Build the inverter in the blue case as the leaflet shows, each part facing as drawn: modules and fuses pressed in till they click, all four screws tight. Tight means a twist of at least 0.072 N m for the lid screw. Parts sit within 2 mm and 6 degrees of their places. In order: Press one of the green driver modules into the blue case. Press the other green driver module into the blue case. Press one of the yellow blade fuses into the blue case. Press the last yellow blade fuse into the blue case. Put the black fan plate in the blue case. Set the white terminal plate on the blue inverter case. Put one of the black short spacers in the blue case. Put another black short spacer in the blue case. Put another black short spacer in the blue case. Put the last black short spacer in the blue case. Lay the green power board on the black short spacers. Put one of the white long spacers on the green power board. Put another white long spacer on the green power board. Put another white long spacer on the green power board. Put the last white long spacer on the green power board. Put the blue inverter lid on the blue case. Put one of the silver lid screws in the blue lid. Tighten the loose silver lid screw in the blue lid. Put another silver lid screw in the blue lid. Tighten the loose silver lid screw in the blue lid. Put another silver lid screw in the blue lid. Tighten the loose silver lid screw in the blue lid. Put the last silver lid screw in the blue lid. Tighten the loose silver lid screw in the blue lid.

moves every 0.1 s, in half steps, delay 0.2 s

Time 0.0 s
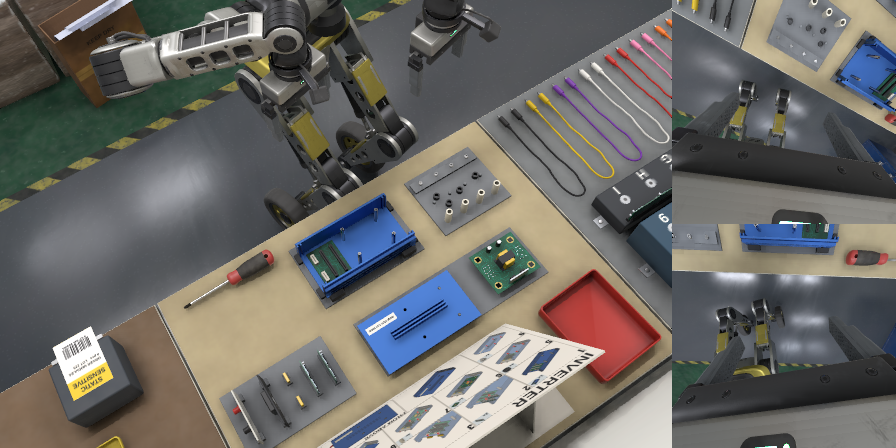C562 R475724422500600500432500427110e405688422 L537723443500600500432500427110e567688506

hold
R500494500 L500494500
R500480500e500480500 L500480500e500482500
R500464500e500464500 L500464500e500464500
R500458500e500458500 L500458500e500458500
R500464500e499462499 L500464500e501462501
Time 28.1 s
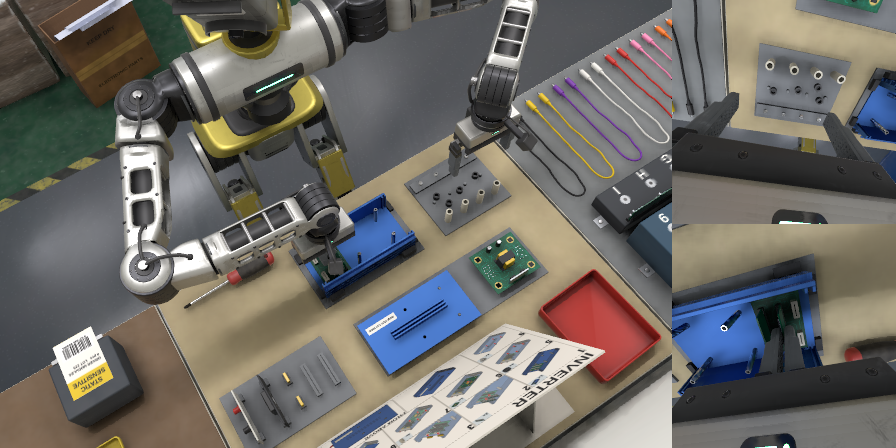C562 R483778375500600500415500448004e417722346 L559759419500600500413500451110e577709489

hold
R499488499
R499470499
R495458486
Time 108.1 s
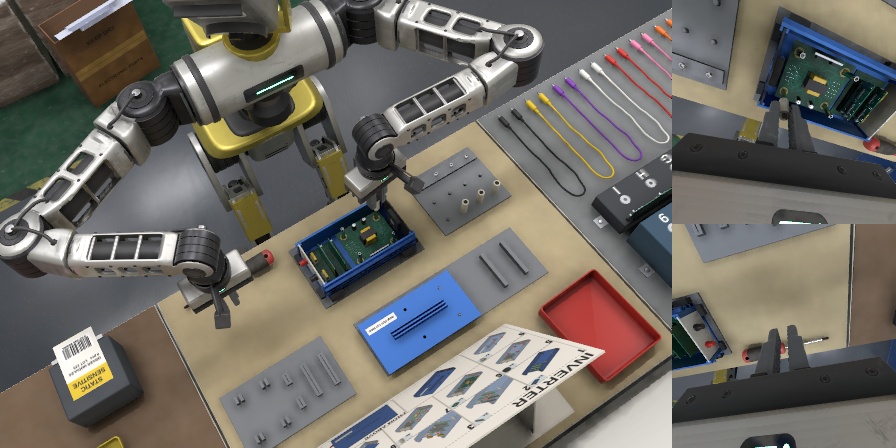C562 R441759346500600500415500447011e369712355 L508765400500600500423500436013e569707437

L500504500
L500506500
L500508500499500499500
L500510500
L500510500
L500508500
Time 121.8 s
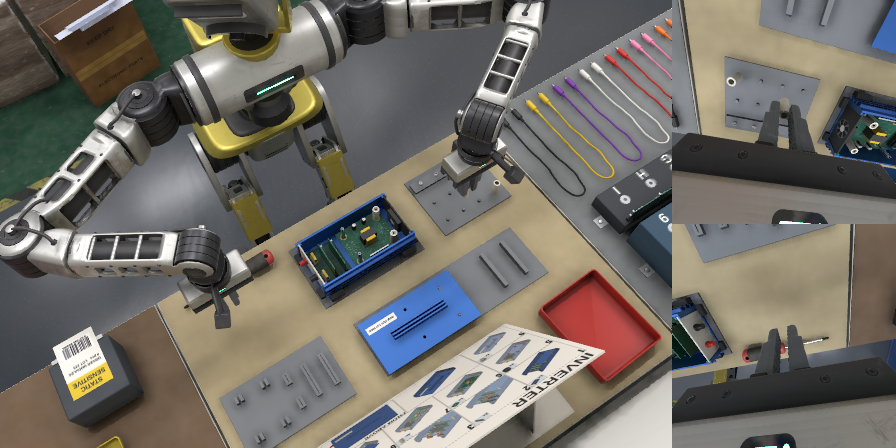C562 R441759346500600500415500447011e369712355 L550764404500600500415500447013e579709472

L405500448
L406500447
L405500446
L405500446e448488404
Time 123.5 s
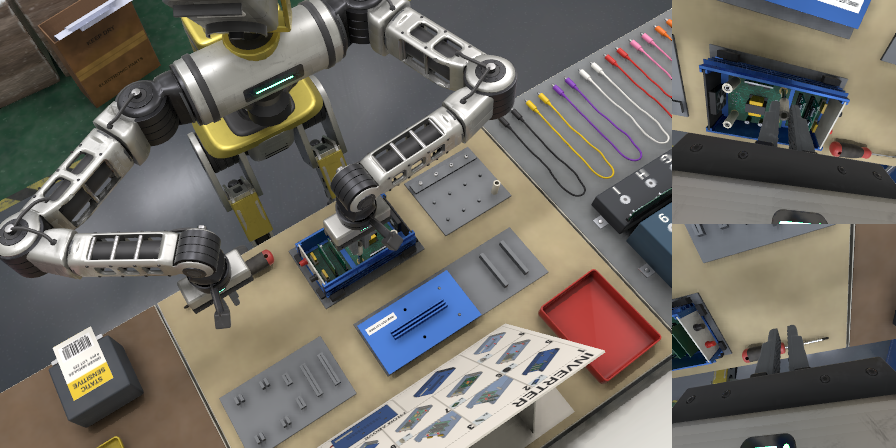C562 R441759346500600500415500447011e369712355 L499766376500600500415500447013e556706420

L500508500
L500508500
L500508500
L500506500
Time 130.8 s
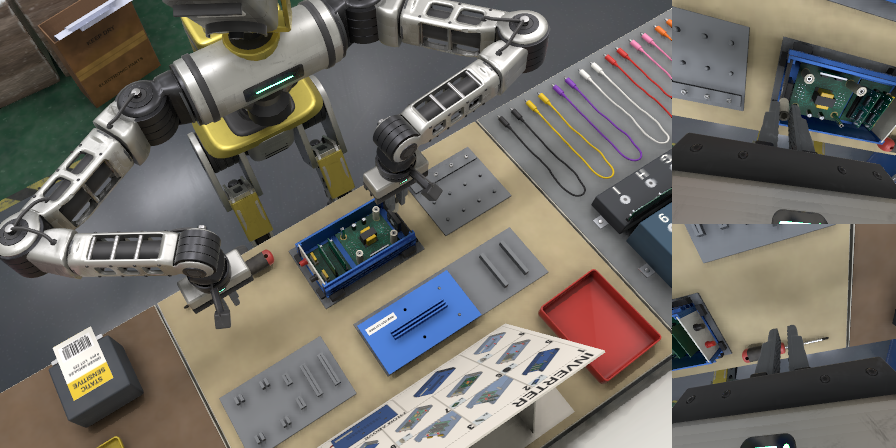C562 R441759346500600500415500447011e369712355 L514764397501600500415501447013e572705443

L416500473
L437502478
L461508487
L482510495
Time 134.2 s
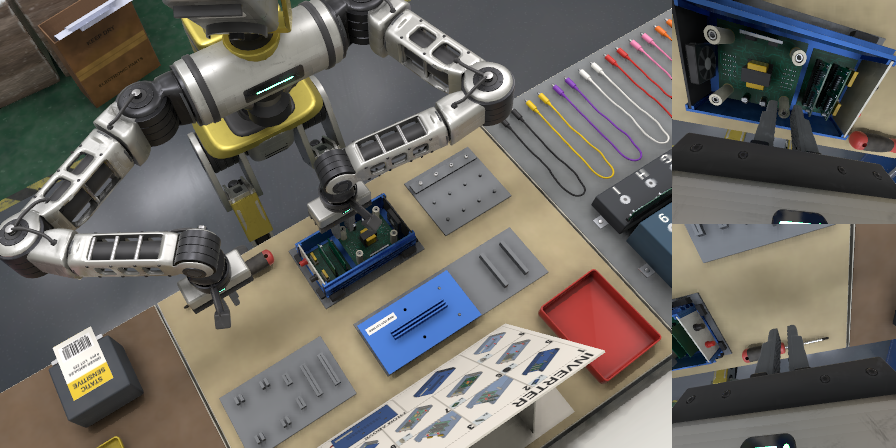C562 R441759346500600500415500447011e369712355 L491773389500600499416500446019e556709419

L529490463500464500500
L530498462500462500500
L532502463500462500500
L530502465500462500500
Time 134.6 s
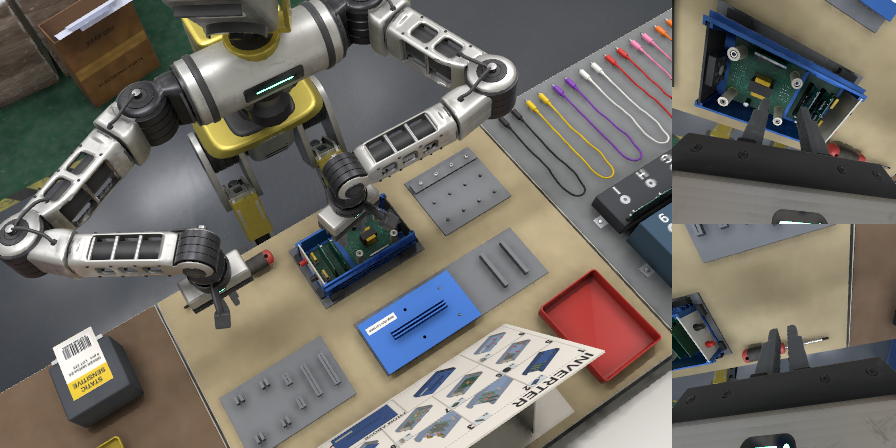C562 R441759346500600500415500447011e369712355 L496768382500600499430500429036e557707421

L529502463500462500500
L529502463500462500500
L529502463500462500500e499496499
L530500462500462500500e497496497
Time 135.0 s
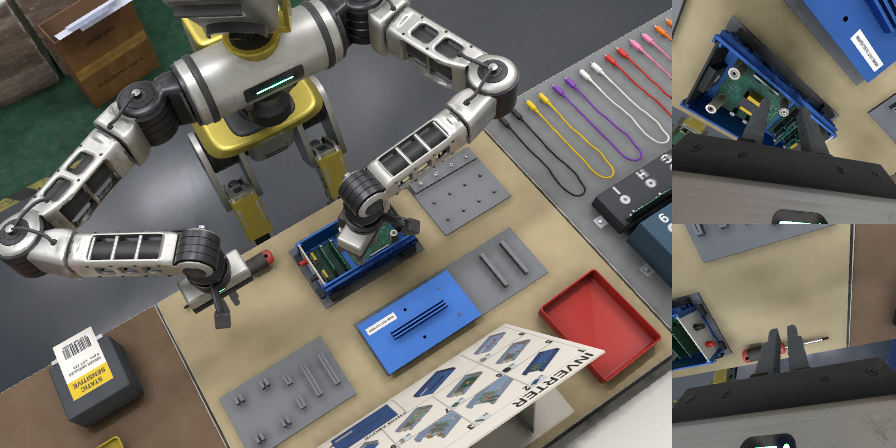C562 R441759346500600500415500447011e369712355 L503769374500600500454500411036e557707421

L530500462500462500500e495500494
L529502463500464500500e493498495
L529502463500464500500e493498495
L530498462499462499500e492504491
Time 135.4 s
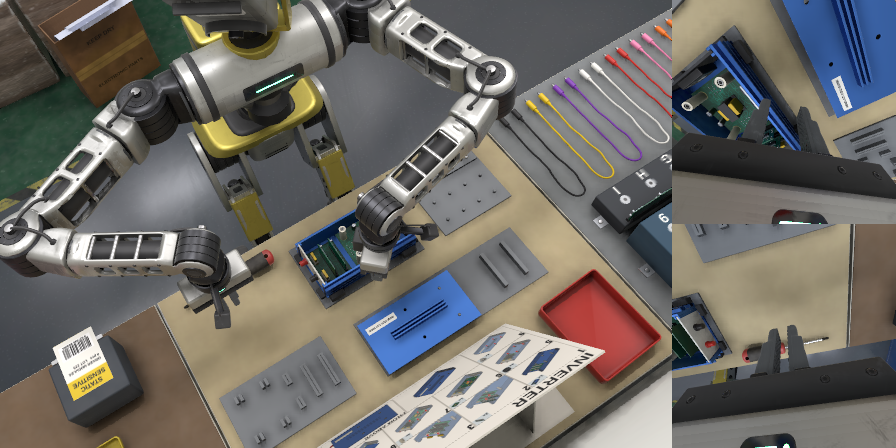C562 R441759346500600500415500447011e369711355 L509769366500600500481500402036e556707420

L530498462499462499500e492506491
L530504465500462500500e490502492
L529502463500462500500
L530498462500464500500
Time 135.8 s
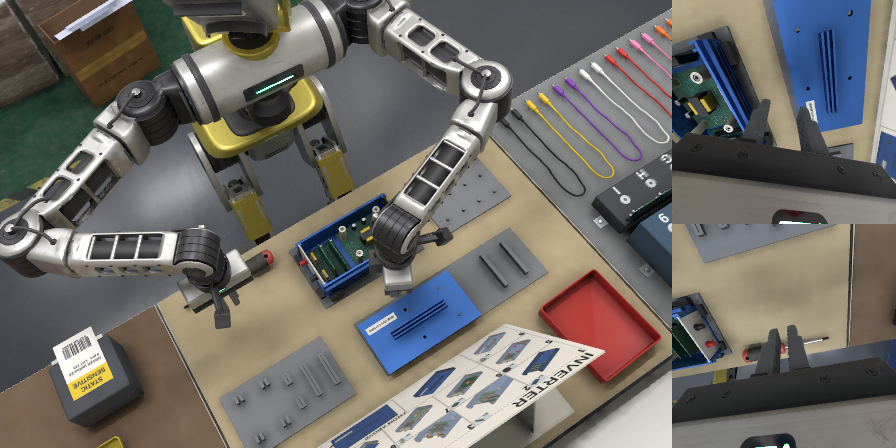C562 R441759346500600500415500447011e369712355 L515769358500600500506500400036e555708418

L530500462500464500500
L527504465500464500500
L526508469499468499500
L521514473499474499500
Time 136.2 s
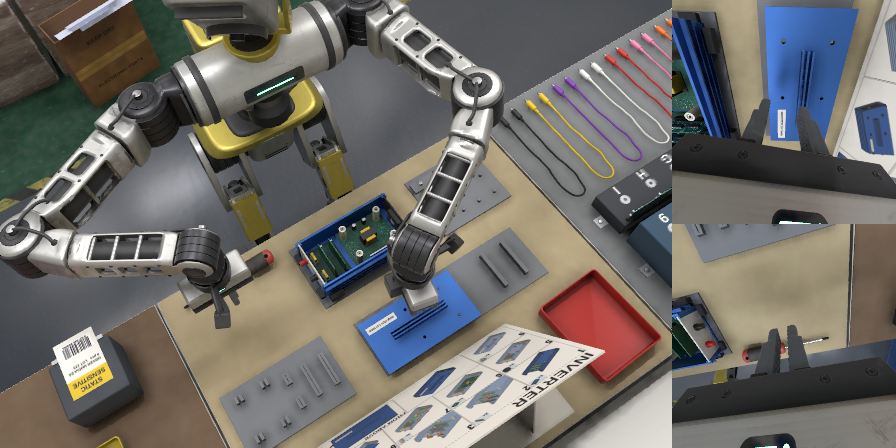C562 R441759346500600500415500447011e369713355 L523769349500600501538501407036e551708415

L512522484500484500500
L505526493500492500500
L501516499
hold
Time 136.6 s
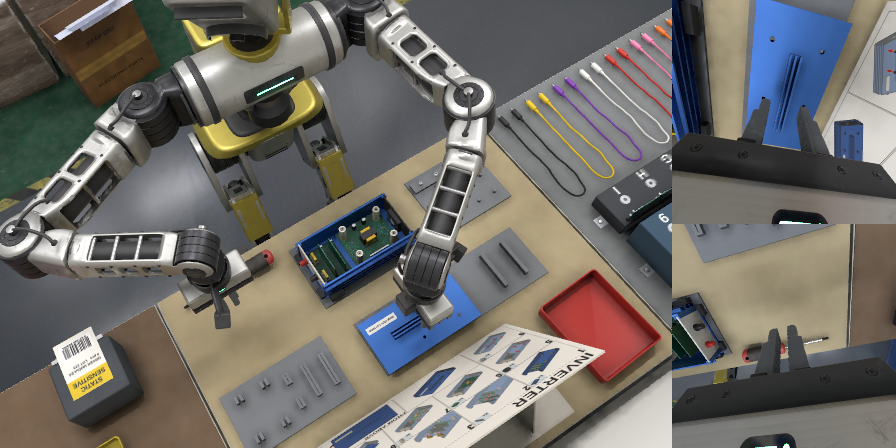C562 R441759346500600500415500447011e369713355 L526773344500600501553501415036e548711413

L500500500
hold
L501502501
L503510500
L503520500
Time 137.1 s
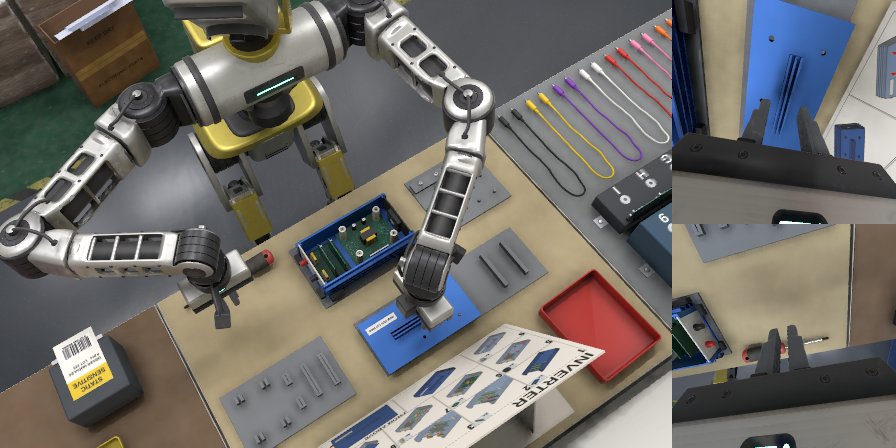C562 R441759346500600500415500447011e369713355 L526774344500600500553500415036e548712413

L501524499500502500500
L500524500
L500518500
L500512500
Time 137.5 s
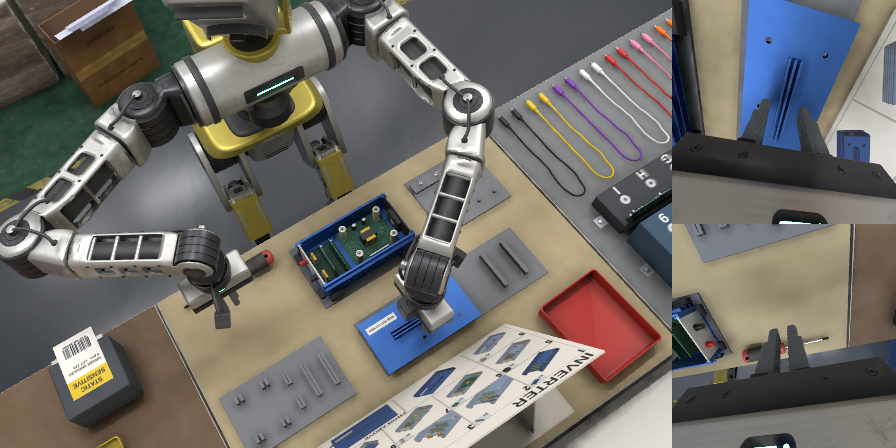C562 R441759346500600500415500447011e369713355 L527779344500600500553500415036e548713413

hold
hold
L500500500500500500464
hold
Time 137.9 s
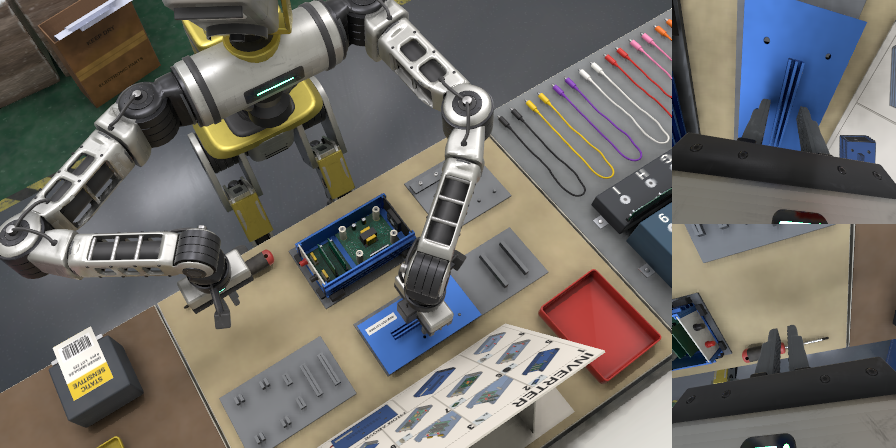C562 R441759346500600500415500447011e369713355 L527781344500600500553500415036e547715412

hold
hold
L499496501
L499478501
L499456501
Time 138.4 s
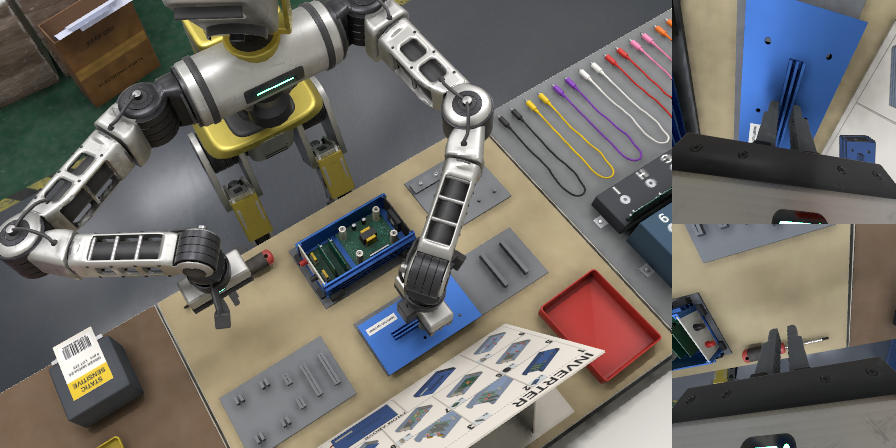C562 R441759346500600500415500447011e369713355 L527781344500600500553500415015e547715412

L489442512
L477440529
L460460555
L444484575
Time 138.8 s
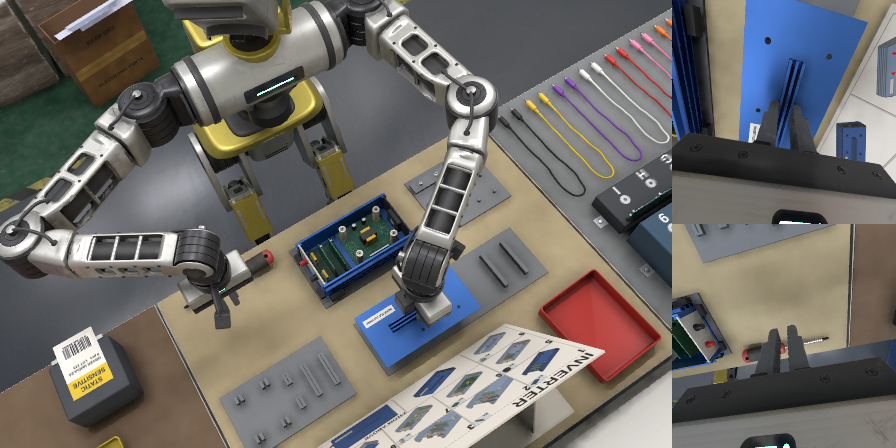C562 R441759346500600500415500447011e369713355 L525771346500600500553500415015e549711413

L436498584
L435500586
L436500584
L438498580
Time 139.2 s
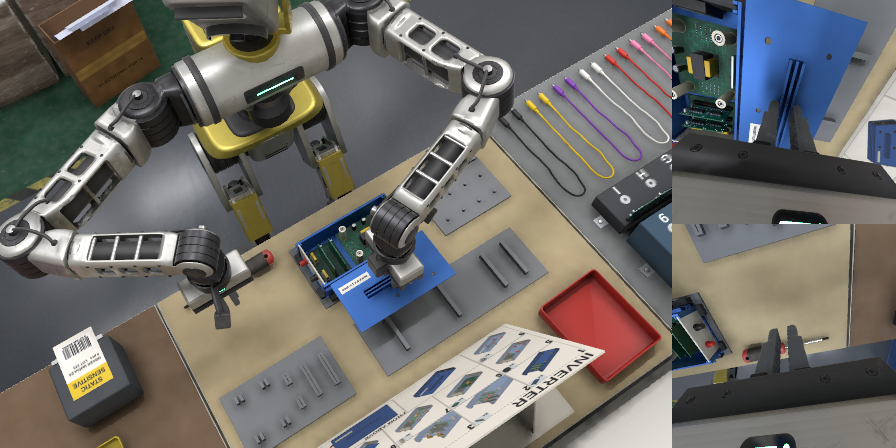C562 R441759346500600500415500447011e369713355 L513768363501600500553500415015e555706420

L444500572
L453502561
L468506539
L482508522
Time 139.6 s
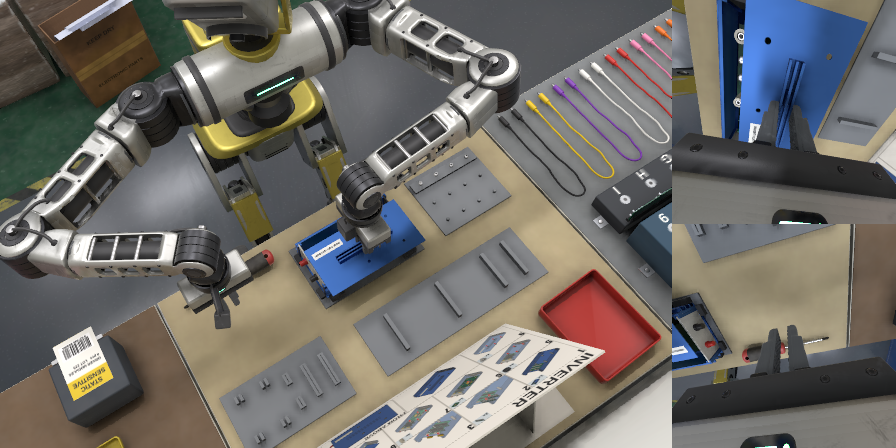C562 R441759346500600500415500447011e369713355 L501768380501600500553500415015e558705422

L492508510
hold
hold
hold
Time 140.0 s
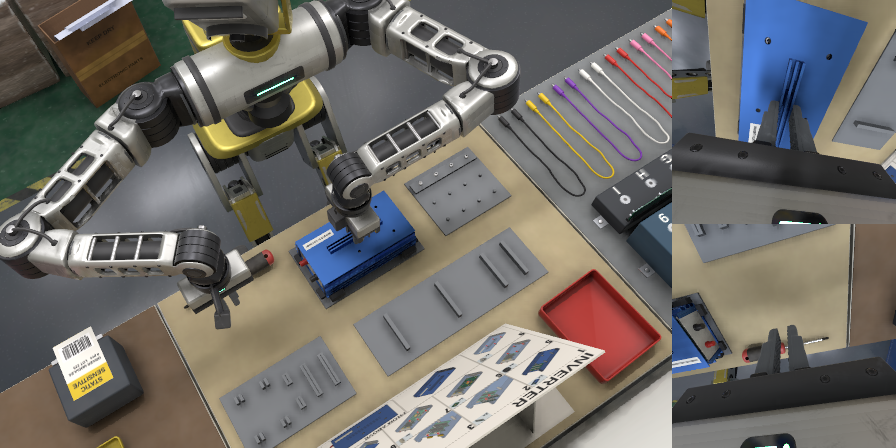C562 R441759346500600500415500447011e369713355 L497769384500600500553500415015e558705422

L500502500
L501506501
L501508501
L500508500499500501515e500496500
L500504500499500501511
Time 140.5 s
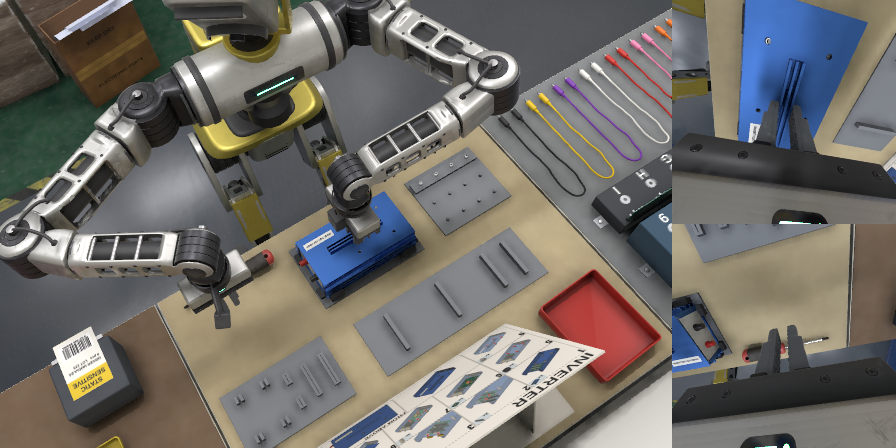C562 R441759346500600500415500447011e369713355 L497770384500600500553500415015e558706422

L500502500
hold
hold
L500504500
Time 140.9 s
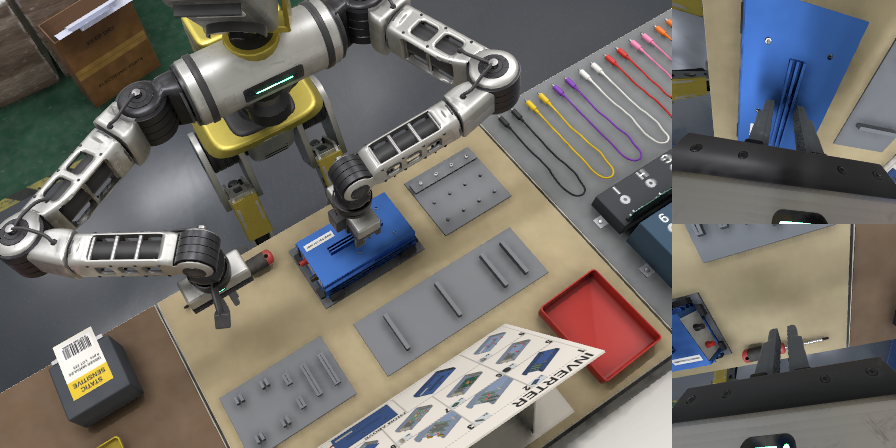C562 R441759346500600500415500447011e369712355 L497771384500600500553500415026e558705422

L500508500
hold
L500506500
hold
hold
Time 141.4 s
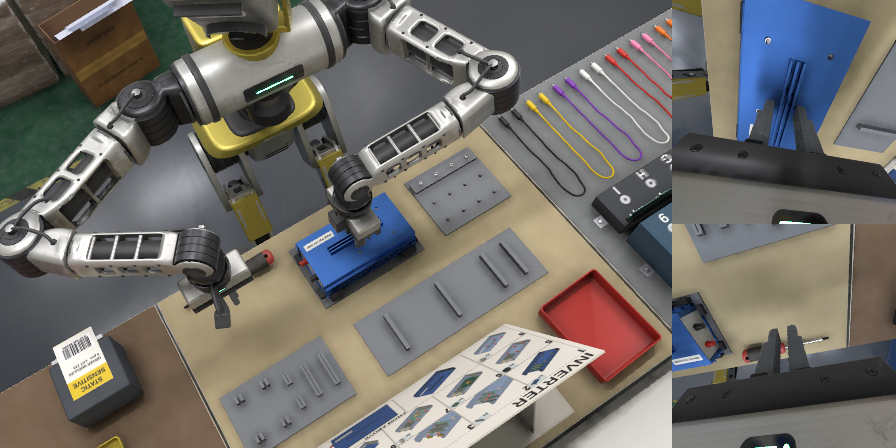C562 R441759346500600500415500447011e369712355 L497772384500600500553500415026e558706422

L500486500
L504468504500498500500
L520458522500490500500
L539464543500480500494
L556480560500472500500
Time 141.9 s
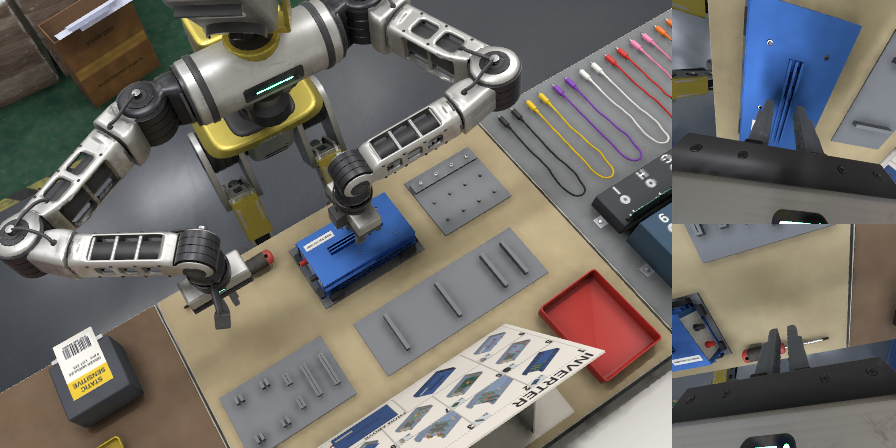C562 R440759346500600500415500447011e369712355 L498767385500600500554500416026e558704423

L566498570500468500500
L568506573501466499500
L567508571503466500500
L567506571501466501500
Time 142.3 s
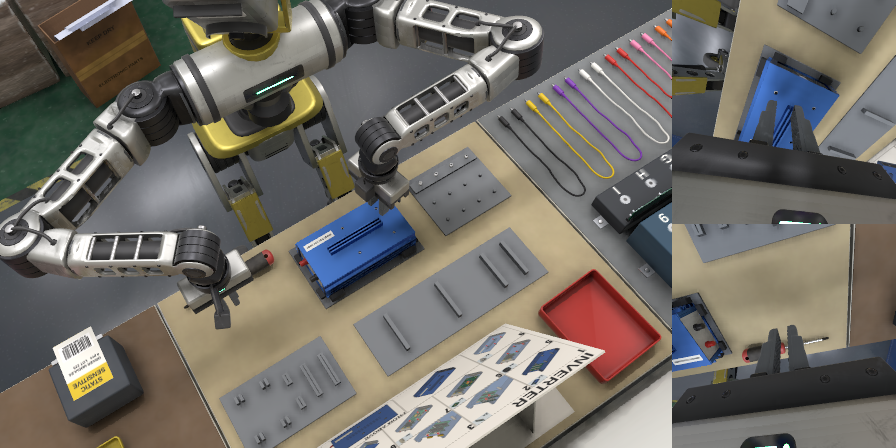C562 R441759346500600500415500447011e369712355 L511764399500600499571499429020e569702437

L567508571500466500500e528510612
L563518567501468499500e517512606
L552530558501472499500
L532544536501484499500
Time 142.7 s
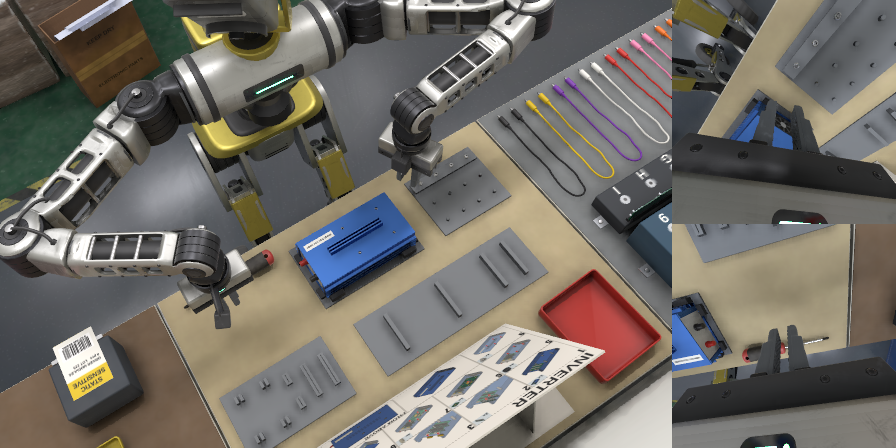C562 R441759346500600500415500447011e369712355 L526766414500600499587500450020e577704461

L513554515501494499500
L504546502
L500530500500500500500
L499514499
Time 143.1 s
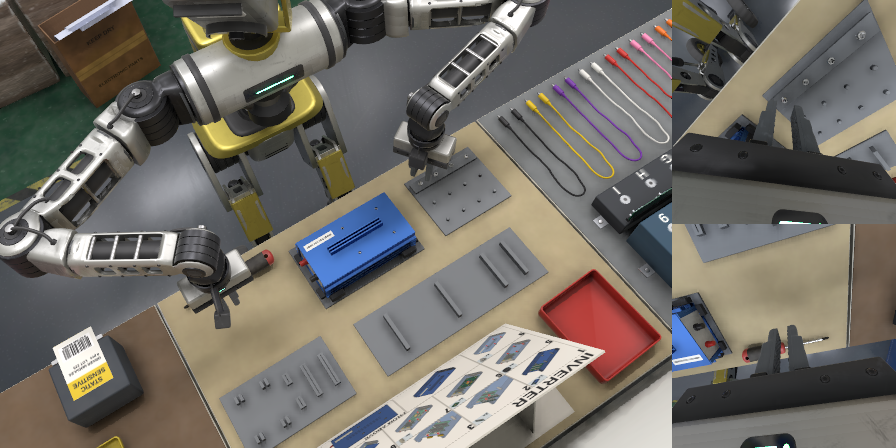C562 R441759346500600500415500447011e369712355 L532776421500600500592500460020e579709474

L500504500
hold
hold
L500508497
L500516497
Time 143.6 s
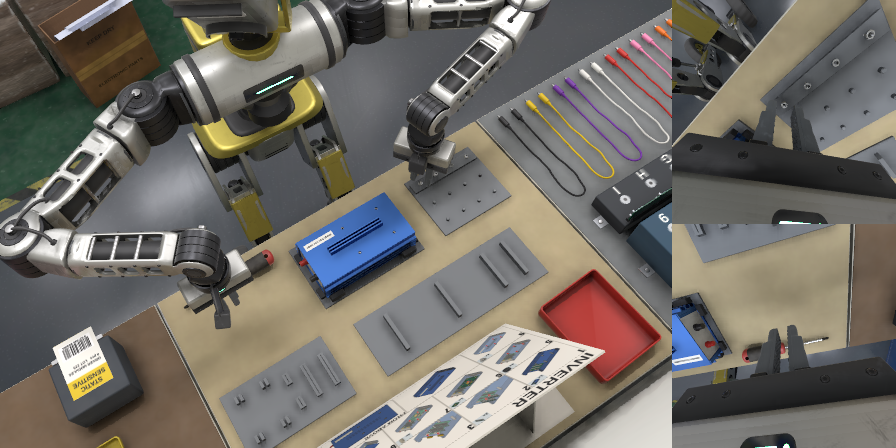C562 R441759346500600500415500447011e369712355 L532779421500600500591500460020e579711474

L501516499
L500514500
L500512500
L500508500
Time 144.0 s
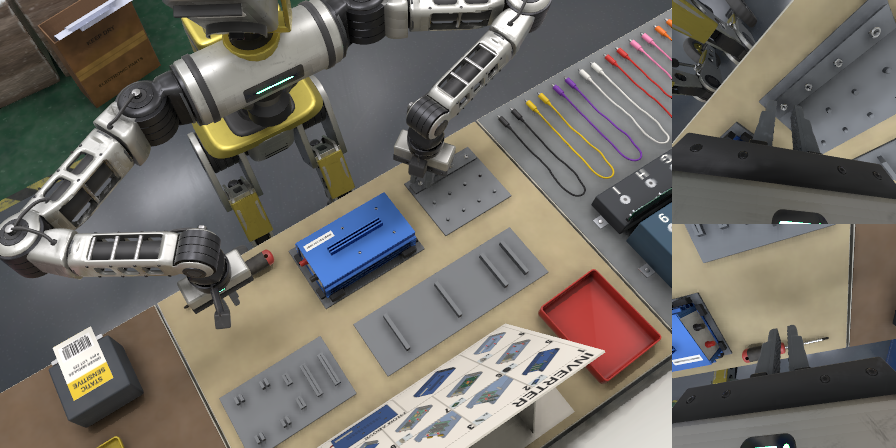C562 R441759346500600500415500447011e369712355 L532781420500600500591500459020e579712473

hold
hold
L500500500500500500480
hold
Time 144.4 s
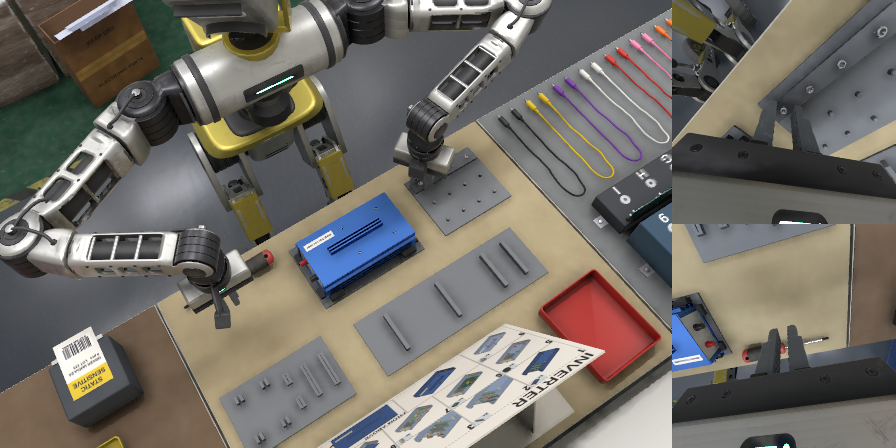C562 R441759346500600500415500447011e369712355 L532783420500600500591500459020e579713473

hold
hold
L500498500
L500482500
L500462500
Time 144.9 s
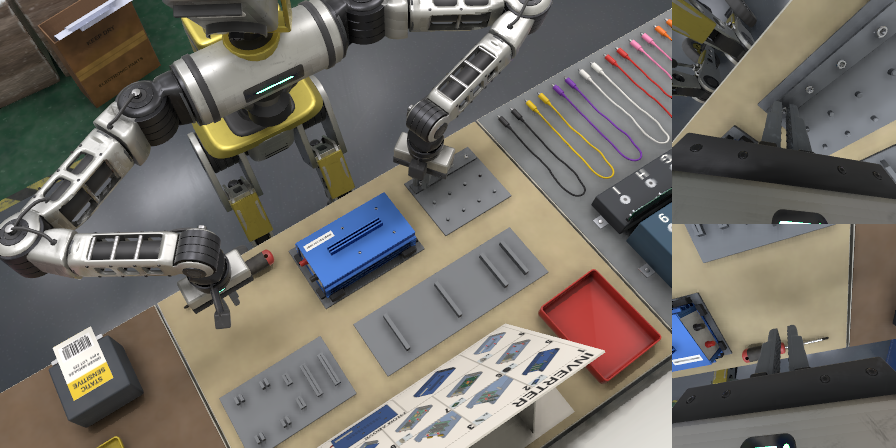C562 R441759346500600500415500447011e369712355 L532783420500600500591500459008e579713473

L500446500
L499438499
L490436492500496500500e496468487
L478440482500490500500e495466464
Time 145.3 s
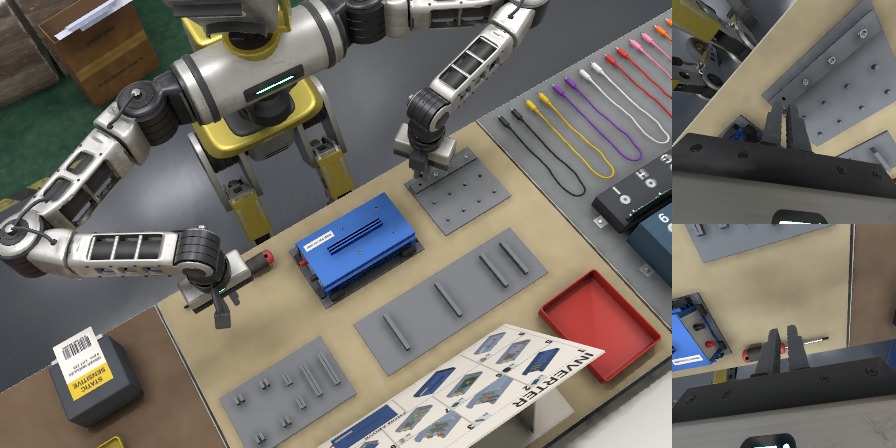C562 R441759346500600500415500447011e369712355 L532776420500600500591500460008e579710474

L457462461500480500500e491466427
L438486446501470501500e484476396
L429496440501468501500e475482385
L431500441500468500500
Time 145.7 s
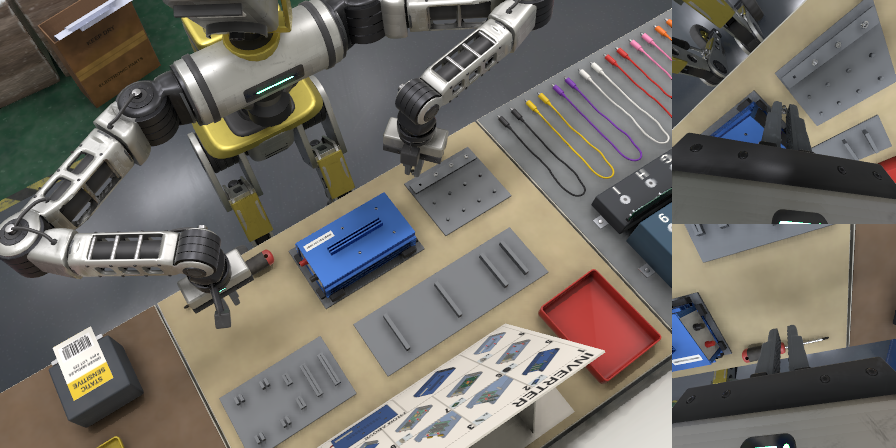C562 R441760346500600500415500447011e369712355 L525763414500600500595500470008e578703466

L440502449499472501500
L453506459499478501500
L470512476499486501500
L486516488500486500500
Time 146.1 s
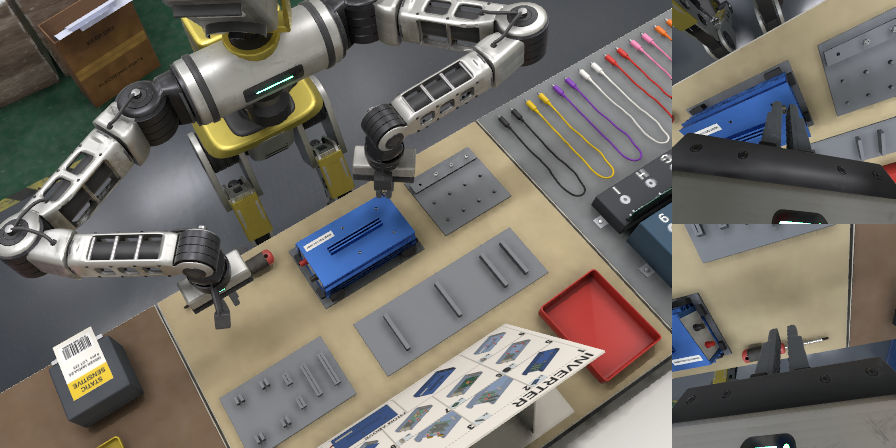C562 R441759346500600500415500447011e369712355 L511763402500600500600500492008e571700443

L497512497500454500500
L500504500500416500500
L500500500500396500500e499488501
L500500500500392500500
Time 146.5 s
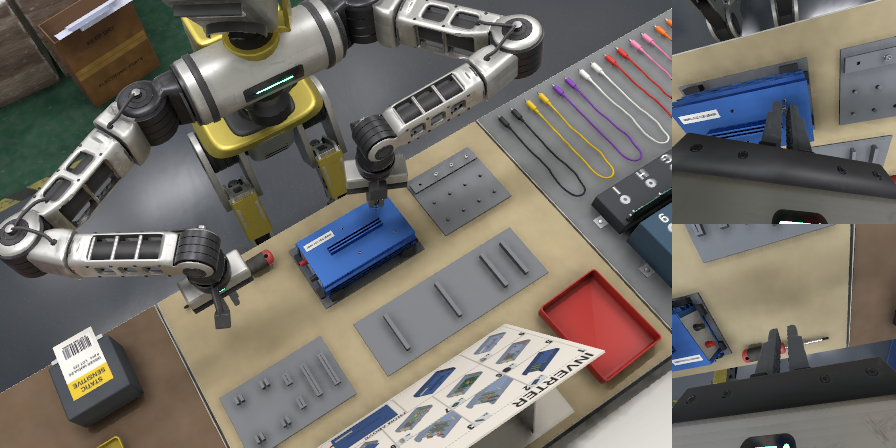C562 R441759346500600500415500447011e369712355 L508766400500600500598500520008e569701437

L500500500500394500500
L500500500500402500500
L500500500500438500500
L500500500500478500500
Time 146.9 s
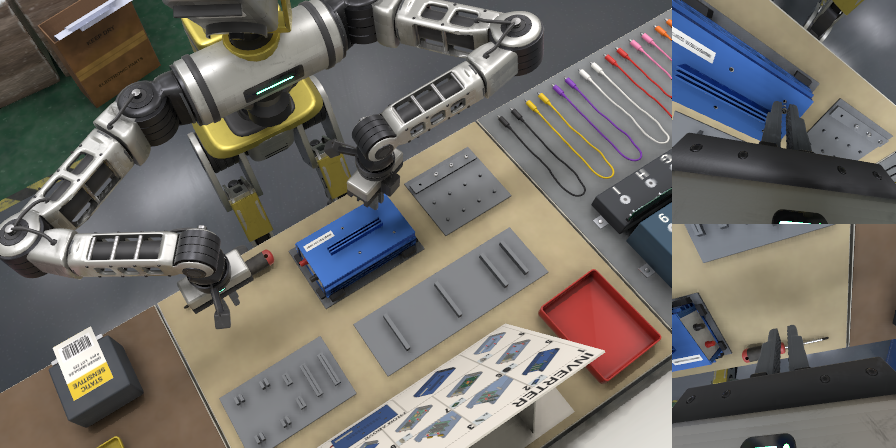C562 R441759346500600500415500447011e369712355 L508766400500600500554500584008e568700437

hold
hold
L501510501
L501520501
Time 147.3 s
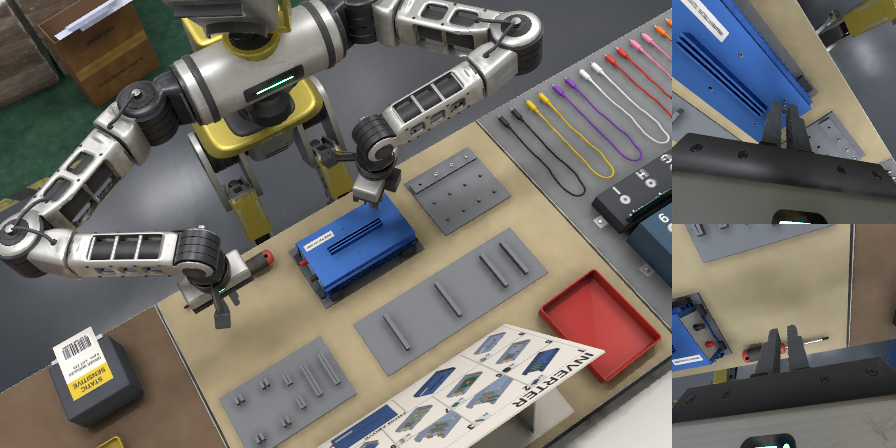C562 R441759346500600500415500447011e369712355 L508766400500600500537500593008e568699437

L501518501
L500512500
L500510500
L500508500
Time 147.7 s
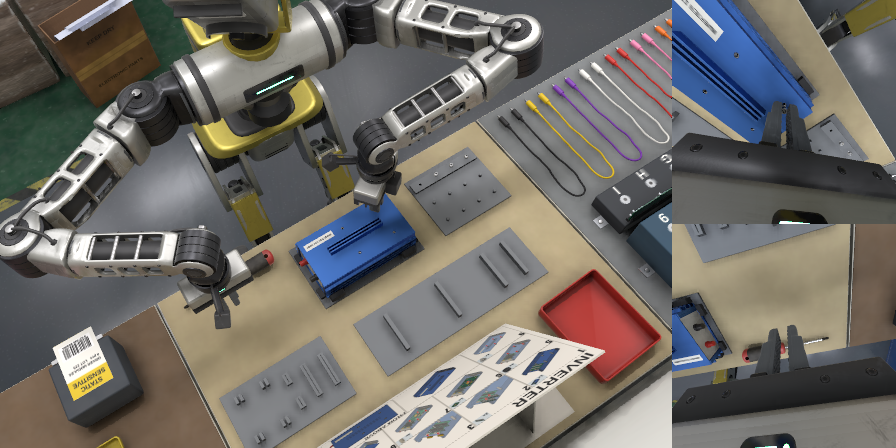C562 R441759346500600500415500447011e369712355 L508769400500600500538500593008e569701437

L500504500
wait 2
L500494500
L500484500
L500478500e498482504
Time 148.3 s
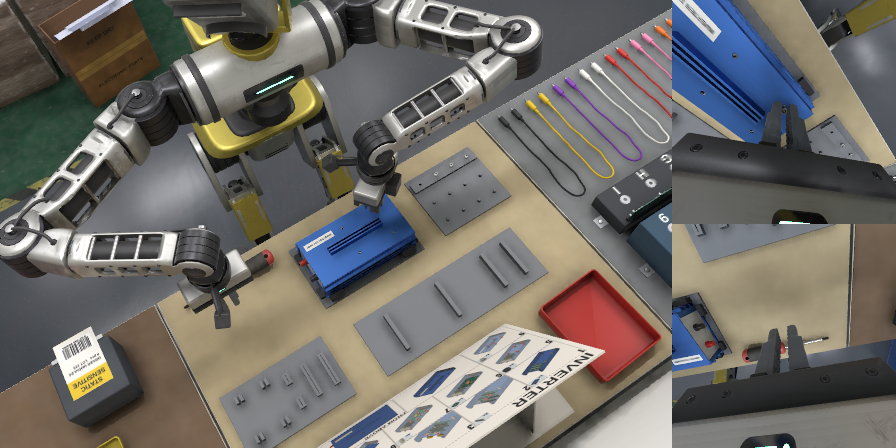C562 R441759346500600500415500447011e369712355 L508770400500600500538500593008e568702437

L500480500
hold
L500496500
hold
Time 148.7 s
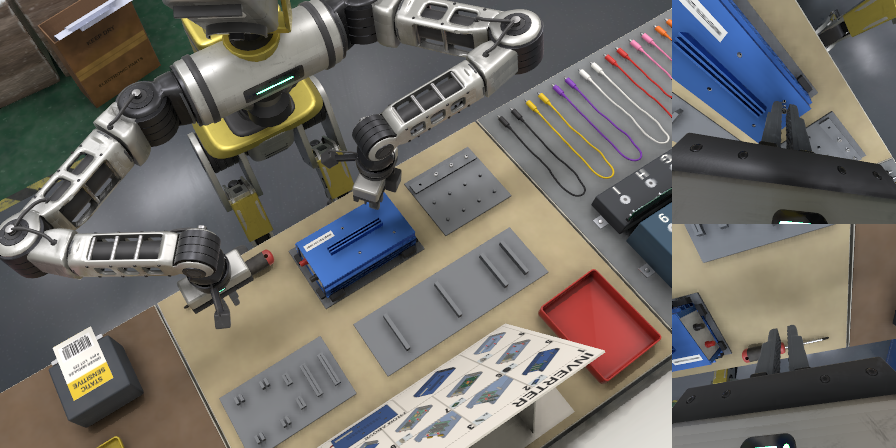C562 R441759346500600500415500447011e369712355 L508766400500600500538500593008e568699438

hold
L500512500
L500520500
L500518500
L500514500
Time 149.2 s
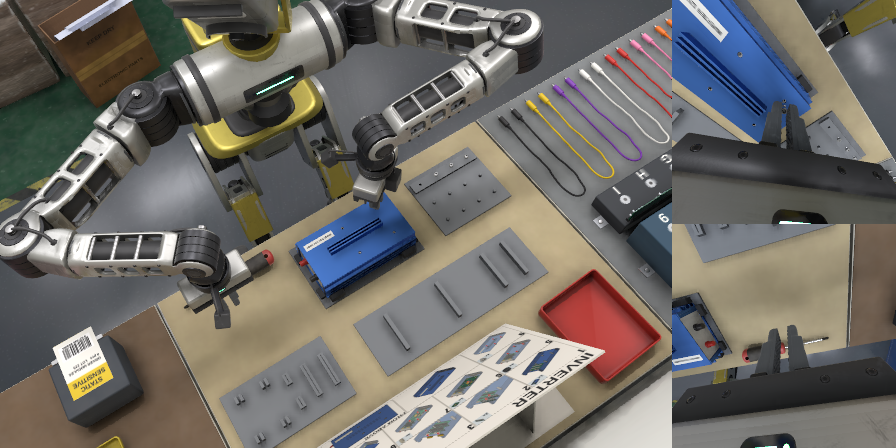C562 R441759346500600500415500447011e369712355 L508767400500600500538500593008e568699438

L500510500
L499508499
hold
L500504500
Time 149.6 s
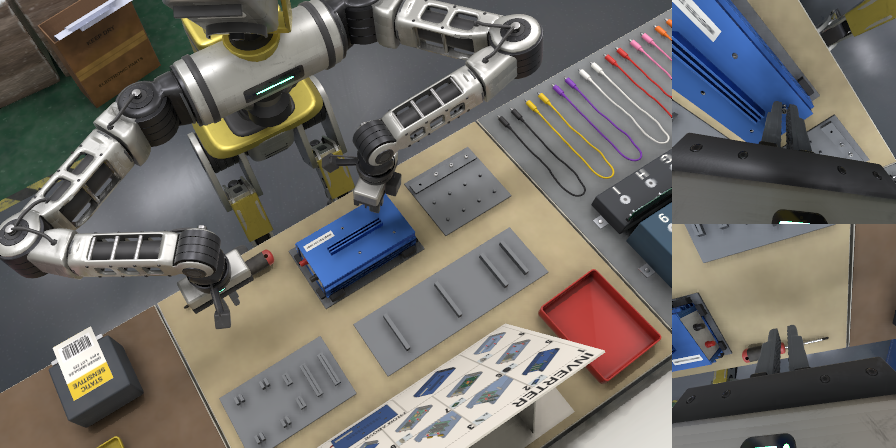C562 R441759346500600500415500447011e369712355 L508770400500600500538500593008e568701437

hold
hold
L500504500
L500506500500506500500
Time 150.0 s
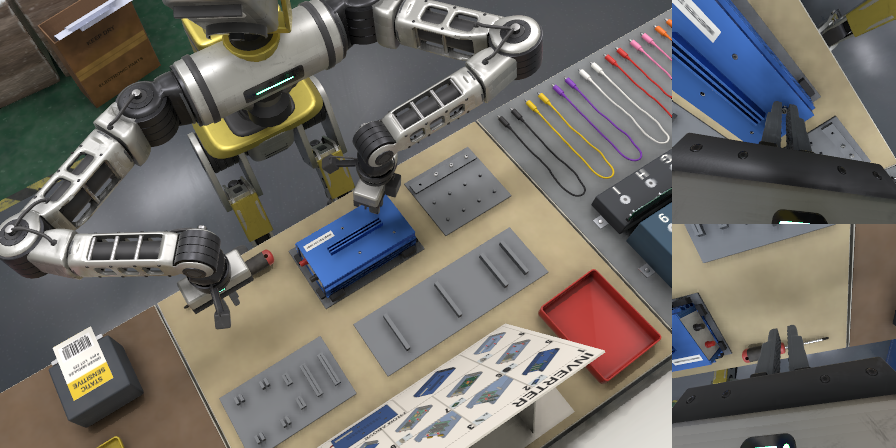C562 R441759346500600500415500447011e369712355 L508771400500600500538500593008e568701437

L500504500500546500500
L503502500500588500500
L503502500500606500500e501502501
L503502500500610500500
